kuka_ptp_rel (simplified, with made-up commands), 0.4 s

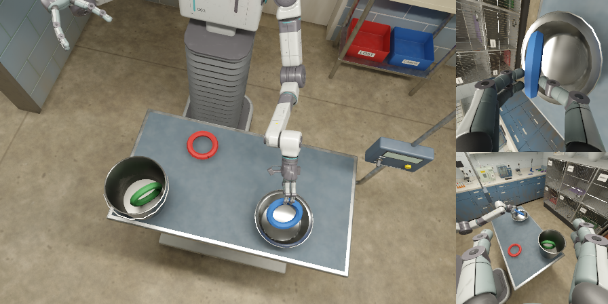R joints 71 51 -12 102 105 -88 79, 550 -285 673, 46 79 -41, 87 -49 4, 126, tips 0 -75 146, 12 74 147, -12 74 147. L joints 31 21 -12 81 6 -63 24, 738 439 174, 72 19 -67, -65 -17 -74, 22, tips 0 19 144, 12 -20 147, -12 -20 146. Torso joints 403. Camera 1160 231 1445, -40 -4 -91, -22 97 5

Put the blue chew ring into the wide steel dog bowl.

L: PTP_REL {A1 -2.07, A2 -1.16, A3 -0.53, A4 -4.99, A5 -1.83, A6 6.75, A7 1.08}
L: GRIP(6.6)
